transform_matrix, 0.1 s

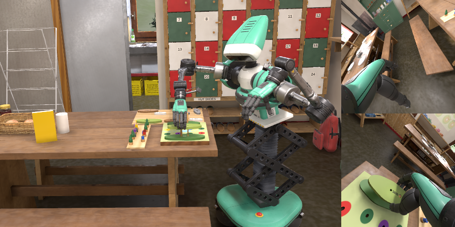R 514 46 101, 0 0 -100, 33 94 0, 54, tips 15 13 125, 21 82 125, 4 81 125, -12 79 122, -28 77 110. L 374 544 285, -1 0 -100, -100 0 1, 96, tips 15 12 123, 21 -106 124, 4 -106 125, -13 -107 122, -28 -104 102. Base. Camera 1088 1705 693, -28 -92 -29, -95 30 -3
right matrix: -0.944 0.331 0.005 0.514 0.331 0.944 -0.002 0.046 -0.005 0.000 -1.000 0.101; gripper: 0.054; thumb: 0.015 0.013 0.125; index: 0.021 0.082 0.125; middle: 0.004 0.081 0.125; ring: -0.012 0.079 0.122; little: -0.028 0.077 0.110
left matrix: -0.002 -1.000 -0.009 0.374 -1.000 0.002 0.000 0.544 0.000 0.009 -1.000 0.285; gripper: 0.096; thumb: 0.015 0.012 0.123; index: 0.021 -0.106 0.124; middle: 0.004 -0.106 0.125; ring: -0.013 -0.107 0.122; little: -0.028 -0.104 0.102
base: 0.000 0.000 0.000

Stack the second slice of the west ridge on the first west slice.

right matrix: -0.944 0.331 0.004 0.514 0.331 0.944 -0.002 0.046 -0.004 0.000 -1.000 0.099; gripper: 0.039; thumb: 0.017 0.038 0.120; index: 0.021 0.068 0.124; middle: 0.004 0.074 0.124; ring: -0.012 0.076 0.121; little: -0.027 0.078 0.110
